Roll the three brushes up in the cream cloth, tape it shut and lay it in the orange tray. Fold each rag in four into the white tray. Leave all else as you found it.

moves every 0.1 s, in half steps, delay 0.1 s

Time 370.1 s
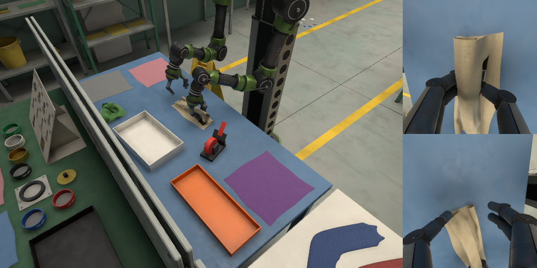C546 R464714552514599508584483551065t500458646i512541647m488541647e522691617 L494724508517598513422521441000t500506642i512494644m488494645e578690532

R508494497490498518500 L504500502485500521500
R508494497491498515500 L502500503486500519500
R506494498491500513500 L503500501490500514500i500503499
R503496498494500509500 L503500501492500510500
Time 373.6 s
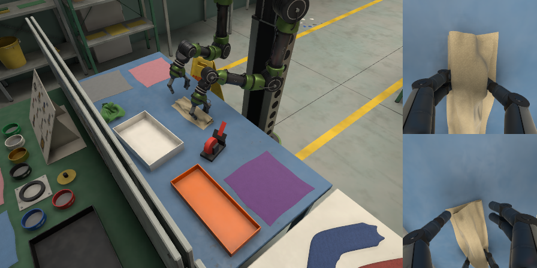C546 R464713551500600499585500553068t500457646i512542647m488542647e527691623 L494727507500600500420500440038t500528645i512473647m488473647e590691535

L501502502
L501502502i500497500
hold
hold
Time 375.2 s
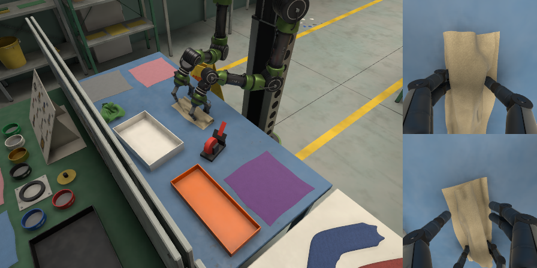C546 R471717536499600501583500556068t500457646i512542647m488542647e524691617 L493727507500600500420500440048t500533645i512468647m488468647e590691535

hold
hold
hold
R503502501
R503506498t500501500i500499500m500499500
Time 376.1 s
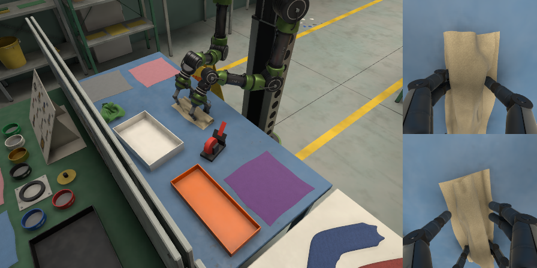C546 R472720533500600500583500556067t500457646i512542647m488542647e524691616 L493727507500600500420500440048t500533645i512468647m488468647e590691535

R510536494499500498500t500504500i500497500m500497500
R508532495t500499500i500500499m500499500
R505524497m500500499
R503514498t500499500m500501500
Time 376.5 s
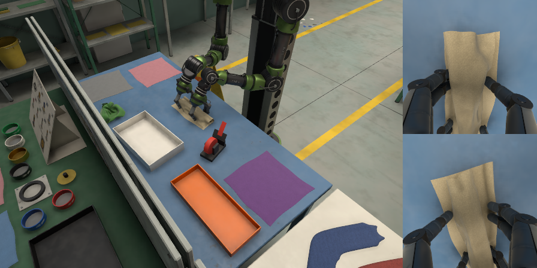C546 R474725532500600500583500556062t500460646i512540647m488540647e525691617 L493727507500600500420500440048t500533645i512468647m488468647e590691535

R503508501
R503502501i500500501
hold
hold
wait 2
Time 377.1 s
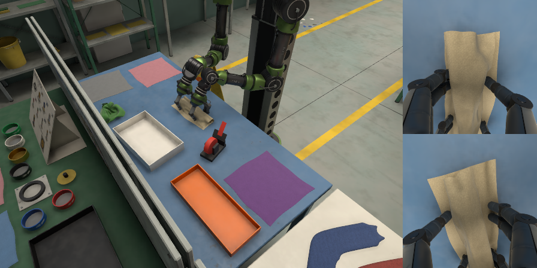C546 R474728532500600500583500556064t500459646i512540647m488541647e525691617 L493727507500600500420500440048t500533645i512468647m488468647e590691535

Rt500501500i500499500m500499500 Lt500498500i500502500m500502500
Rt500505500i500496500m500496500 Lt500495499i500504499m500505499
Rt500509499i500494499m500494499 Lt500491499i500507499m500507499
Rt500510499i500492499m500492499 Lt500491498i500507499m500508499
Rt500509498i500492499m500492499 Lt500492498i500507499m500507499
Rt500498500i500499500m500499500 Lt500494499i500506499m500506499
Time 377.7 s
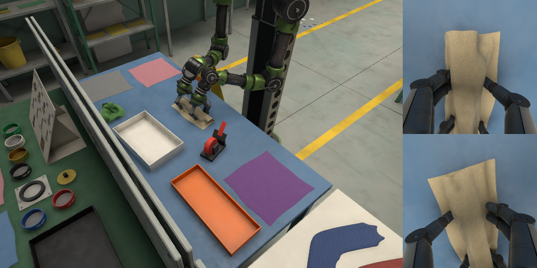C546 R474728532500600500583500556055t500465645i512536647m488537646e525691617 L493727507500600500420500440038t500527645i512473646m488472646e590691535

Rt500500501i500500501m500500501 Lt500495499i500505499m500506499
Rt500498502i500500501m500499501 Lt500496500i500504500
Rt500500501m500500501 Lt500496500i500504500m500504500
R504500502t500504499i500496499m500496499 Lt500496500i500504500m500504500
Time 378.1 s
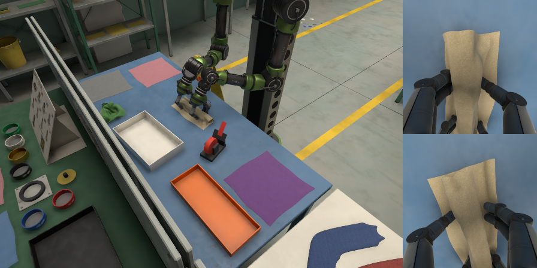C546 R474728532500600500583500556048t500468645i512533647m488533647e525691617 L493727507500600500420500440023t500520643i512480645m488480645e590691535

Rt500503500i500496500m500497500 Lt500497500m500503500
Ri500498500 Lt500503502i500499501m500498501
R501498502t500505499i500496499m500496499
Rt500509498i500493499m500493499 Lt500502501i500500501m500498501
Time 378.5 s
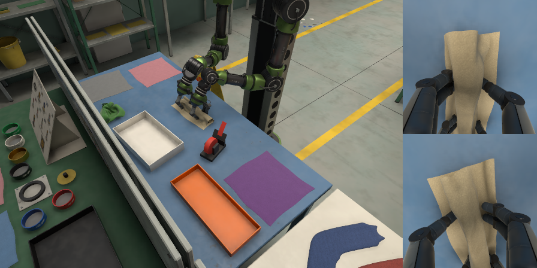C546 R474728532500600500583500556042t500470645i512529647m488530646e525691618 L493727507500600500420500440022t500520644i512480646m488482646e590691535

Rt500501500i500499500m500499500
Rt500502500i500498500m500498500
Rt500505499i500496499m500496499 Li500500499
Rt500508498i500494499m500494499 Li500499500
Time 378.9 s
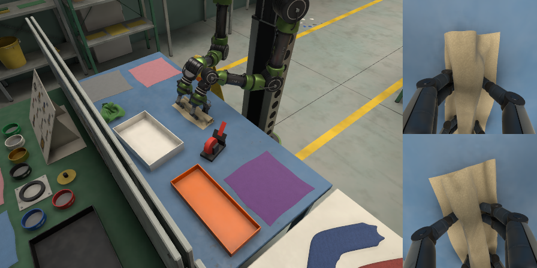C546 R474728532500600500583500556035t500474645i512526646m488527646e525691618 L493727507500600500420500440025t500522645i512479647m488479647e590691535

Ri500494499m500494499 Lt500498499i500502499m500502499
Rt500505499i500495500m500495500 Lt500494498i500505499m500504499
Rt500504500i500496500m500496500 Lt500491497i500508498m500507498
Rt500504500i500496500m500496500
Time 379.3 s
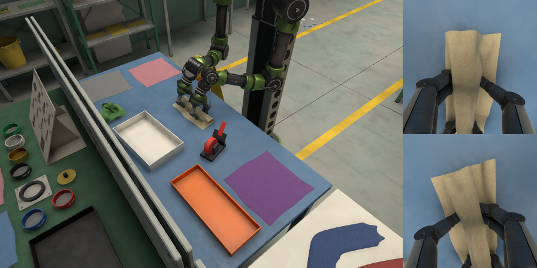C546 R474728532500600500583500556023t500481643i512521645m488522645e525691618 L493727507500600500420500440024t500521645i512480646m488480646e590691535

Rt500504499m500496499
Rt500504499i500496499m500496499
Rt500504499m500496499
R504498502
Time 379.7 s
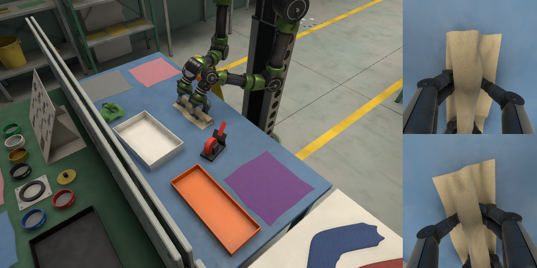C546 R474728532500600500583500556015t500485643i512516645m488518645e525691618 L493727507500600500420500440021t500519644i512481646m488481646e590691535

hold
Ri500497500m500496500
hold
Rt500504499
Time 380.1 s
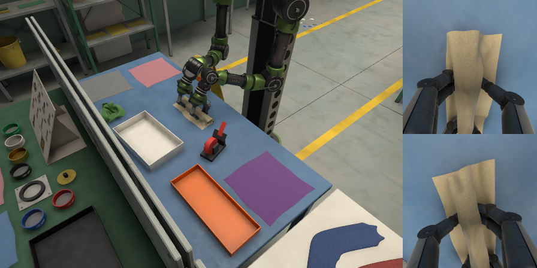C546 R474727532500600500583500556014t500486643i512516645m488517645e525691618 L493727507500600500420500440021t500519644i512481646m488481646e590691535

Ri500496499m500496499
Rm500495499
Rt500495502i500499501m500498501
Ri500497501m500496501
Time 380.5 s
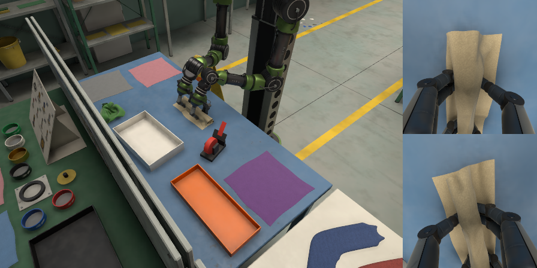C546 R474727532500600500583500556014t500485643i512516646m488517646e525691618 L493727507500600500420500440021t500519644i512481646m488481646e590691535

hold
R501500502i500495500m500494500
Ri500495500m500494499
Ri500495500m500493499
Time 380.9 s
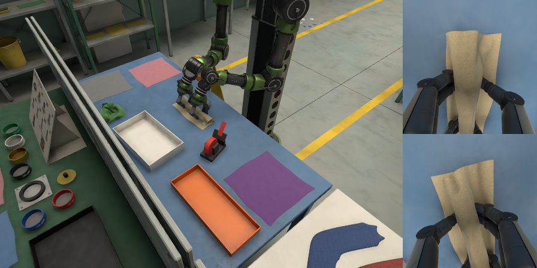C546 R475727532500600500583500556016t500481645i512513647m488514647e525691618 L493727507500600500420500440020t500519644i512481646m488482646e590691535

Ri500495500m500499499
Rt500501500i500494500
Rt500501500i500494500
Ri500493499
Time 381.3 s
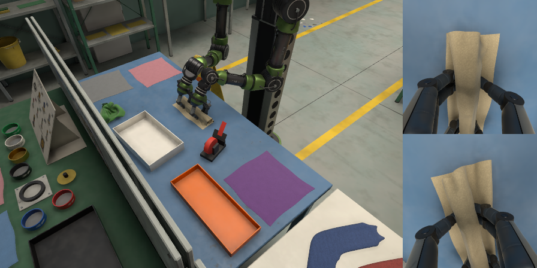C546 R474728532500600500583500556015t500479646i512509647m488512647e525691618 L493727507500600500420500440019t500518644i512482646m488483646e590691535

R503500501i500492498
Rt500505499i500495498m500498500
Rt500509498i500493497m500496499
Rt500512496i500491496m500493498
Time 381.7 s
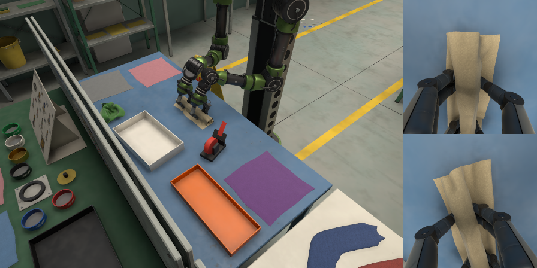C546 R475727532500600500583500556015t500477646i512507648m488512646e525691618 L494727507500600500420500440019t500519644i512482646m488483646e590691535

Rt500512496
hold
hold
hold
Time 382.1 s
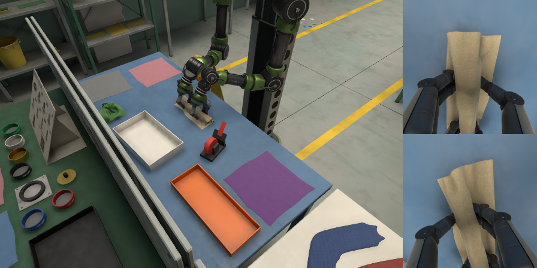C546 R475727532500600500583500556013t500478646i512507648m488510646e525691618 L494727507500600500420500440019t500519644i512482646m488483646e590691535

R501498502 L501496502
R503494501 L503494501
R504488502 L504488502
R507482503 L505482504
R509476506 L509476506
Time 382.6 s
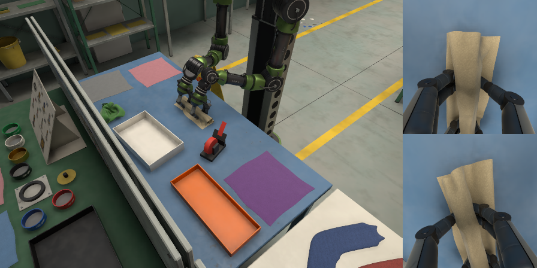C546 R475727532500600500583500556013t500478646i512507648m488510646e525691618 L494727507500600500420500440019t500519644i512482646m488483646e590691535

R510474508 L510474508
R513472509 L513474509
R514474510 L514474510
R516476511 L515474512
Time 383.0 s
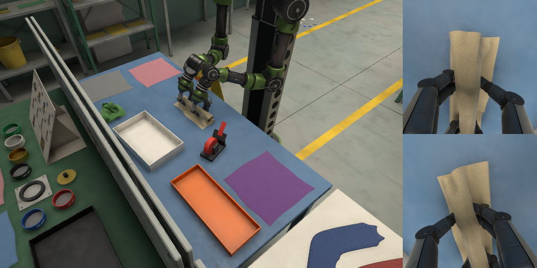C546 R476723533500600500583500556013t500478646i512508648m488510646e526691618 L495723508500600500420500440019t500519644i512482646m488483646e590691535

R517478513 L517478513
R519480514 L519480514
R519482514 L520484516
R521486515 L520486516
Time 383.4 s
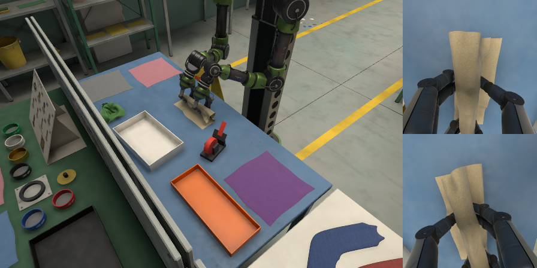C546 R479719535500600500583500556013t500478646i512508648m488510646e526691620 L498719510500600500420500440019t500519644i512482646m488483646e592691536

R522490517 L522490517
R522494517 L522492517
R521496515 L521496515
R516496511 L515498512
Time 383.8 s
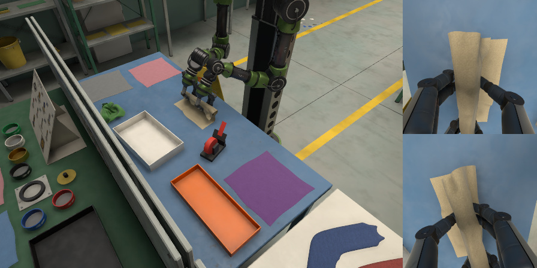C546 R482717537500600500583500556013t500478646i512508648m488510646e528691623 L501717513500600500420500440019t500519644i512482646m488483646e595691536

R511498507 L510498508
hold
hold
hold
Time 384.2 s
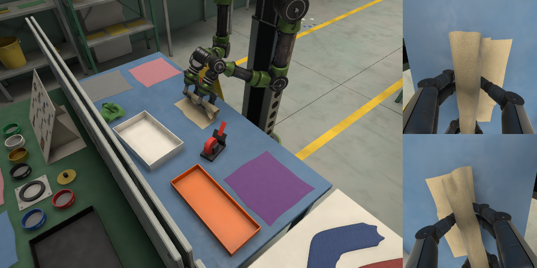C546 R484717539500600500583500556013t500478646i512508648m488510646e528691624 L503717515500600500420500440019t500519644i512482646m488483646e597691537

R501498502
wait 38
R503500501502500499500 L503500501502500499500
R503500501504500495500 L503500501504500495500
R503502501508500490500 L503502501508500490500
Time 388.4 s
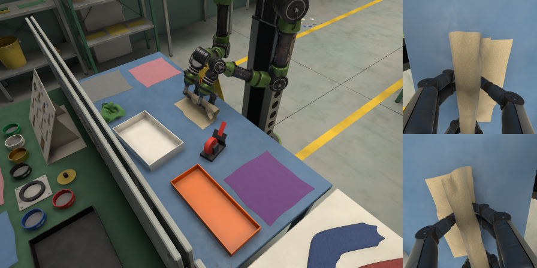C546 R484717539501600500583499556013t500478646i512508648m488510646e528691624 L503717515501600500420501440019t500519644i512482646m488483646e597691537

R501502502512500485500 L501504502512500485500
R501504502514500481500 L501506502514500481500
R503504501517498478500 L501506502518500479500
R503506501520498476500 L501506502520500476500
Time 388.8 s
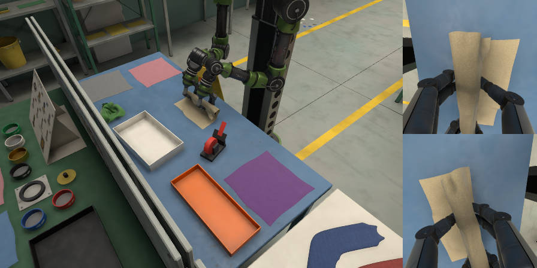C546 R484718540509599507583488555013t500479646i512508648m488510646e527691620 L503718515509599507421512440019t500519644i512482646m488483646e593691536

R503506501520500476500 L501508502520500476500
R503506501520500476500 L501508502520500476500
R501506502520500476500 L503508501520500476500
R502508503520500476500 L504508502520500476500
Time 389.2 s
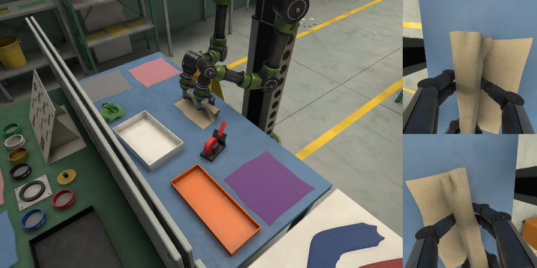C546 R485719540522596518580472553013t500479646i512508648m488510646e523690612 L504719515522596518423528442019t500519644i512482646m488483646e584691534

R502508503520500476500 L504508502520500476500
R503508501520500476500 L502508503520500476500
R503508501520500476500 L503508501520500476500
R503508501520500476500 L503510501520500476500
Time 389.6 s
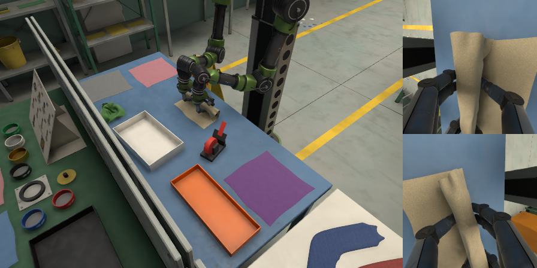C546 R486721540537588530574452548013t500479646i512507648m488511647e518689605 L505721516537588530430548447019t500518644i512482646m488483646e577690531

R501508502520500476500 L503510501520500476500
R501508502520500476500 L501510502520500476500
R504508502520500476500 L504510502520500476500m500504499
R503508501519500478500 L504508502519500478500
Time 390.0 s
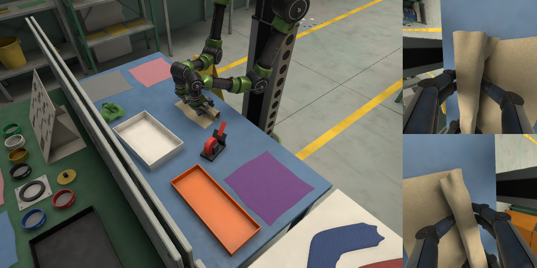C546 R486722541549577541565437541013t500479646i512507648m488511647e514687599 L505723516549577541438564454018t500518644i512482646m488483646e570688528

R503506501516500480500 L504508502517500482500t500494498i500506498
R501506502512500485500 L501506502512500485500
R501504502508500490500 L501504502508500490500
hold
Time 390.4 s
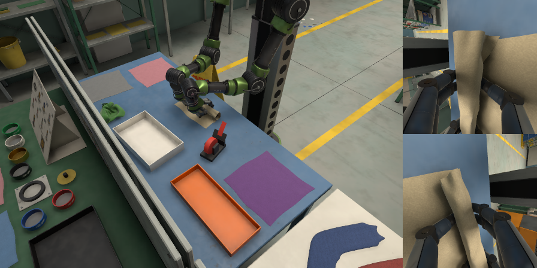C546 R486723541557567547558426535013t500479646i512507648m488510647e510684594 L505724516557567548446574461018t500518644i512483646m488483646e565686526

hold
hold
hold
hold
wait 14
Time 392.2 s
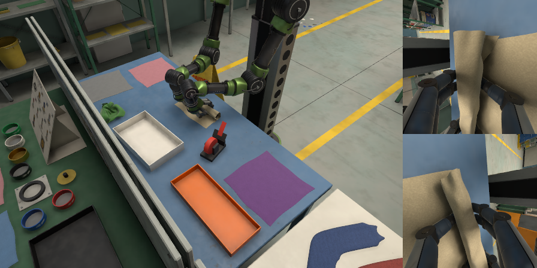C546 R486724541558566548557425534013t500479646i512507648m488511647e509684593 L505724516558566548447575462018t500518644i512483646m488483646e563685525

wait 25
Rt500510497i500492496m500495498 Lt500495499i500505499m500503499
Rt500508499i500499498m500499499 Lt500498500i500501500m500501500
Rt500505500i500506499m500504500 L503498501t500503501i500498501m500497501
R503498501t500505500i500507499 L504496502i500497501
Rt500501500i500509499m500506500 Lt500505501i500495501m500494501
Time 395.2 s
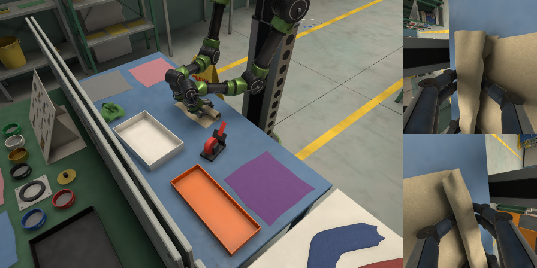C546 R486724541558566548557425534013t500481646i512510648m488513647e509684593 L506724516558566548447575462020t500519645i512482646m488483646e564685525

R504498502t500502499i500505499m500502500 L504496502t500502500i500498500m500498500
Rt500497500i500506500m500505500 L506496501t500504500i500496500m500496500
R504500502498500501500t500500499i500501500m500501500 L506496501t500501500i500499500m500499500
R502500503t500495500i500504500m500505500 L506496501498500501500t500503500i500497500m500496500
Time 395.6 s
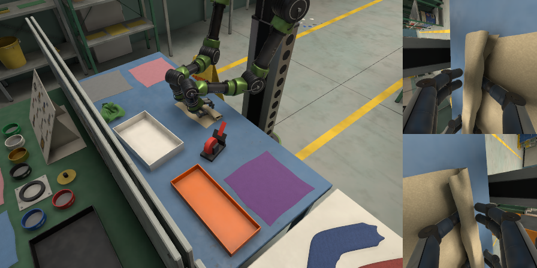C546 R487723541558566548557425534017t500483646i512517646m488517647e509684593 L506724516558566548446575462027t500523645i512479647m488479647e564685525

Rt500499500i500501500m500500499 L507496500t500501500i500499500m500499500
R499498506t500495500i500504500m500504500 L508496497t500502500i500497500m500497500
R498498508t500499500i500501500m500501500 L510496494t500501500i500499500m500499500
R498498511499500503500t500496500i500504500m500504500 L512496490499500503500t500502500i500497500m500497500
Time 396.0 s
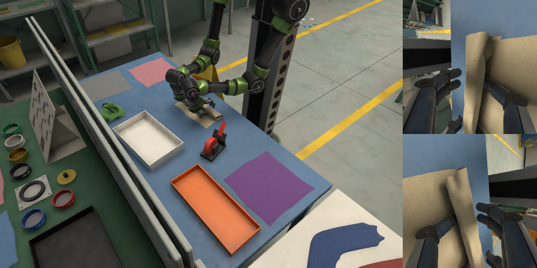C546 R487724541558566548557425534023t500479646i512520646m488520646e510684594 L507723516558566548446575461032t500526646i512476647m488476647e565686526

R496498512t500499500i500501500m500501500 L516496488t500501500i500499500m500499500
R494498513t500497500i500503500m500504500 L518496487t500502500i500498500m500498500
R494498516498500501500t500499500i500501500m500501500 L518498484498500501500t500501500m500499500
R492498517t500497500i500503500m500503500 L518498484t500501500i500498500m500498500
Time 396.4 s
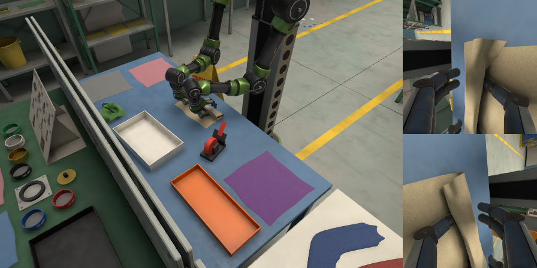C546 R486723543557567548558426535029t500476646i512522647m488522647e510685595 L509723514557567548445574461036t500527646i512475647m488474647e567686525

R492498517498500501500t500499500i500501500m500501500 L519498481498500501500i500499500m500499500
R491498515t500498500i500503500m500503500 L519498481t500501500i500498500m500498500
R492498517499500503500i500501500m500501500 L519498481498500501500
R492498517t500498500i500502500m500502500 L517498482498500501500
